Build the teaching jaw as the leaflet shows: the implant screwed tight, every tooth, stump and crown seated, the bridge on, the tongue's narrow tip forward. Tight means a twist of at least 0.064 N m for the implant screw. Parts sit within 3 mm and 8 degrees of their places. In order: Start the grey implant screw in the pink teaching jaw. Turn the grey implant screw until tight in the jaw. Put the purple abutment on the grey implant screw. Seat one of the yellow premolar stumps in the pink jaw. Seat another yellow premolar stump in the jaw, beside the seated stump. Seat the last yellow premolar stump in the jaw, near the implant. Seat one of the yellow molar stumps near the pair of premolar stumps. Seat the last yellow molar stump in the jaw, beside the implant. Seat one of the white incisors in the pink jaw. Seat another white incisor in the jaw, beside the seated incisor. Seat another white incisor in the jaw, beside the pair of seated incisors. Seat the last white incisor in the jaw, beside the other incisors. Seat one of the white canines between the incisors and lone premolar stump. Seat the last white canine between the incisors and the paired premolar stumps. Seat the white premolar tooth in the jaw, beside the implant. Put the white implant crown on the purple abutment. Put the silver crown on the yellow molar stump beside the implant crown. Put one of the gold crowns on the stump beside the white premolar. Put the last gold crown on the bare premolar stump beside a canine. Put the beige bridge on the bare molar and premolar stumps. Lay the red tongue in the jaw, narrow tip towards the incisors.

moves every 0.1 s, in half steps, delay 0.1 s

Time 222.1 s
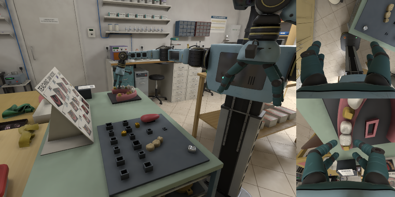C521 R442575532471596495519500402037t518473631i519527631m481526631r481474631e535520527 L570529349500600500431500572112t519566631i519434631m481434631r481566631e632507318

R557464410500492500500e550506525
R570476386498480499500
R578486372497468501500
R585494364498454499500
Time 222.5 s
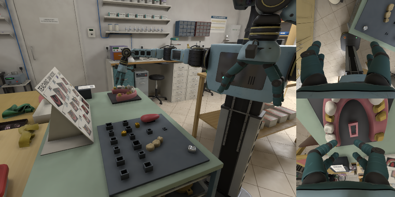C521 R449570519471596494523501403037t518473631i519527631m481526631r481474631e542520530 L570529349500600500431500572112t519566631i519434631m481434631r481566631e632507318

R587498361498442499500e534504512
R587498361497434498500e521508507
R587498361497428498500e511508504
R588500362497426498500e502504501
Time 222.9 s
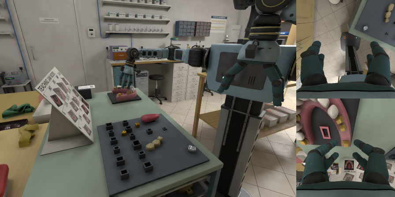C521 R465569493474595485554501416037t518473631i519527631m481526631r481473631e549521533 L570529349500600500431500572112t519566631i519434631m481434631r481566631e631507318

R588500362497424498500e494502499
R590498363496424500500e480504491
R590498363496424500500e467504486
R592498363497424498500e453504481
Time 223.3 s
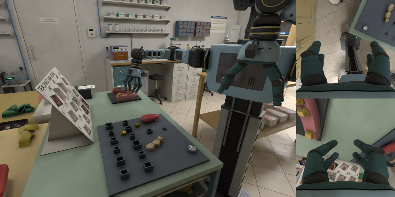C521 R479569470483595475585501447037t518473631i519527631m481526631r481473631e547521532 L570528349500600500431500572112t519566631i519434631m481434631r481566631e632507318

R592500363497424498500
R592500363497424498500
R592500363497424498500
R595498363497424498500
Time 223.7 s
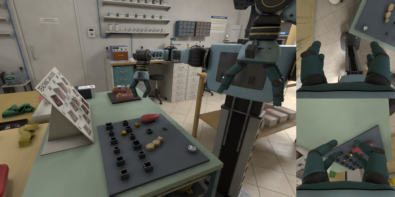C521 R492569450494595470598501482037t518473631i519527631m481526631r481473631e540521529 L570529349500600500431500572112t519566631i519434631m481434631r481566631e631507318

R595498363497422498500
R596498364497422498500
R595498365497422498500
R595498365497422498500
